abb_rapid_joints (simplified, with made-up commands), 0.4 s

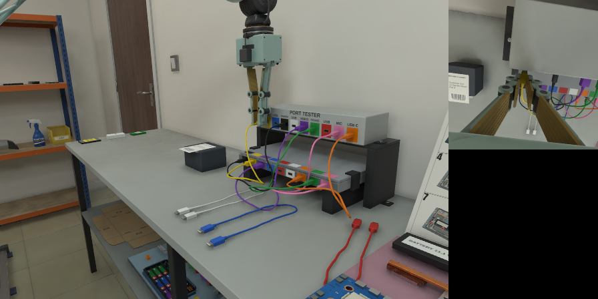R joints 13 42 75 0 63 -13, 915 -205 196, 0 0 -100, 0 -100 0, 14. Torso joints 22. Camera 268 -917 343, 56 79 -25, 81 -59 -4
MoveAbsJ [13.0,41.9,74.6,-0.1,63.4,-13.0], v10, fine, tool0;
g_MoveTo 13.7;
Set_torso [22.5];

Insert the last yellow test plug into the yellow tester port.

MoveAbsJ [12.9,43.0,72.4,-0.1,64.4,-12.8], v30, fine, tool0;
g_MoveTo 0.0;
